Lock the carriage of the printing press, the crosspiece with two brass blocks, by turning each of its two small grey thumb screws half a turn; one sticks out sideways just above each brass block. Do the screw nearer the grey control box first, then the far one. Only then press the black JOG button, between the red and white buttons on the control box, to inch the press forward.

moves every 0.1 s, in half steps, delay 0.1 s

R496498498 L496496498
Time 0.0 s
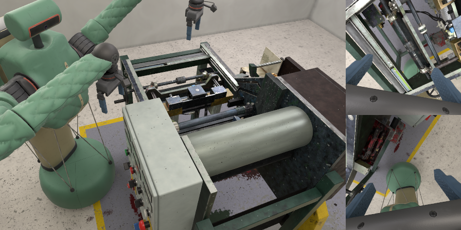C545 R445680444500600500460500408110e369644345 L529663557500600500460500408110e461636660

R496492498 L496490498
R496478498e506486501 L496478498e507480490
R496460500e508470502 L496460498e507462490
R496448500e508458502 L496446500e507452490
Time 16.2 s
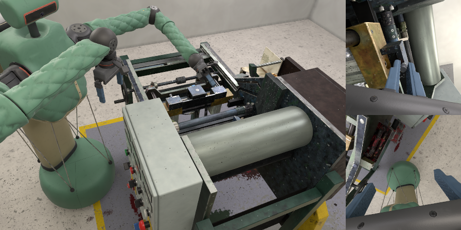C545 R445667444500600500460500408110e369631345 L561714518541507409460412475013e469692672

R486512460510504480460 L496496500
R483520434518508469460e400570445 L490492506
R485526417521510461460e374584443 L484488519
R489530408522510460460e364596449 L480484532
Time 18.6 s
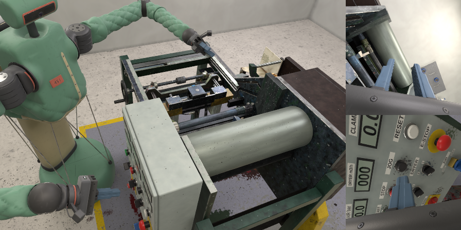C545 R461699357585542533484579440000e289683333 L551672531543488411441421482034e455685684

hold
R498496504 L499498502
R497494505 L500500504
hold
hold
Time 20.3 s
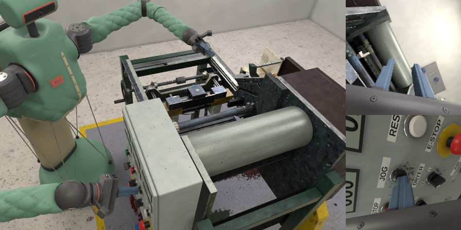C545 R476707364585542532484578440000e304681329 L551673532543488411441421482034e454685684

hold
L499500502
R504498502
R487498496
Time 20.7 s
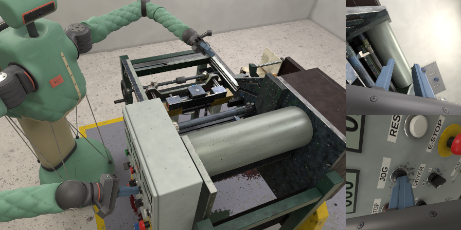C545 R476707364585542533484578440000e304681329 L551673532543488411441421482034e455685684

R466496488500500500540
R440494477500500500540
R420488472500500500540
R413482469500500500540 L495494502
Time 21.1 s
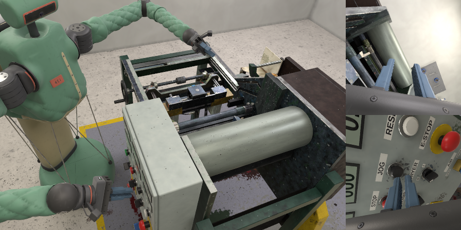C545 R466706360585542533484578440029e293683331 L551673532543488411441421482034e454685684

R417476470500500500540
R434476476
R449478482
R471486490
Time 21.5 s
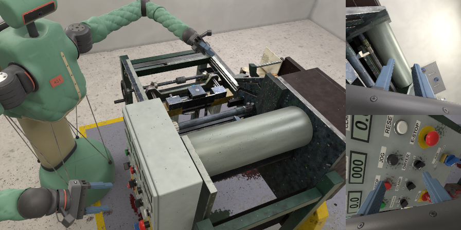C545 R452702354585542533484578440069e279683336 L551672532543488411441421482034e454685684

hold
hold
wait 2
L497498501
hold
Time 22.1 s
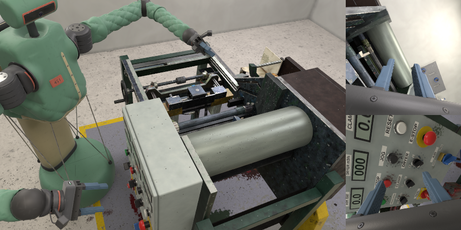C545 R450701354585542533484578440069e278684337 L551673532543488411441421482034e454685684

hold
R497498501
hold
hold
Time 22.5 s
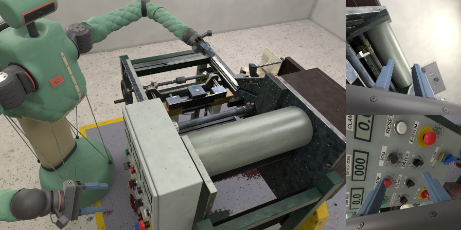C545 R450701354585542533484578440069e278684337 L551673532543488411441421482034e455685684

hold
hold
hold
hold
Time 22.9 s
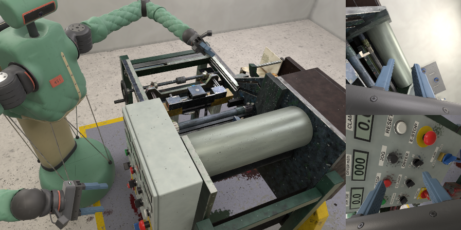C545 R450701354585542533484578440069e278684337 L551673532543488411441421482034e454685684

done
